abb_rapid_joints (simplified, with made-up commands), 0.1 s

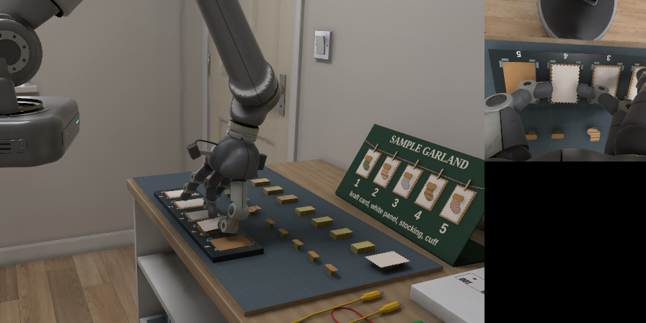R joints -25 41 -30 121 17 48 -145, 439 -9 35, -25 0 -97, -26 96 7, 36, tips 0 -32 158, 30 117 163, 0 28 160, -30 117 163. Torso joints 819. Base. Camera 334 -977 427, 15 95 -26, 99 -15 2
MoveAbsJ [-25.2,41.3,-30.2,121.0,17.3,48.0,-145.3], v10, fine, tool0;
g_MoveTo 36.4;
Set_thumb [0.0,-31.6,158.2];
Set_index [30.3,117.1,162.7];
Set_middle [0.0,28.1,160.3];
Set_ring [-30.3,116.9,163.1];
Set_torso [818.9];
Set_base [0.0,0.0,0.0];

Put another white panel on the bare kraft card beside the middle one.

MoveAbsJ [-24.8,41.8,-29.7,120.7,17.7,47.4,-145.5], v30, fine, tool0;
g_MoveTo 33.2;
Set_thumb [0.0,-30.4,157.9];
Set_index [30.3,116.7,163.1];
Set_middle [0.0,25.6,159.5];
Set_ring [-30.3,117.1,163.6];
Set_base [0.1,0.0,0.0];
